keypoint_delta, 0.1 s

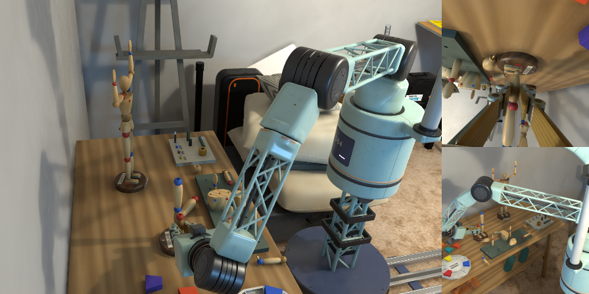R -63 799 879, -30 43 85, -94 -1 -33, 21. Camera 889, 3 50 86, 100 -7 0

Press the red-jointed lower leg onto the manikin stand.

R500508502480502492520502506
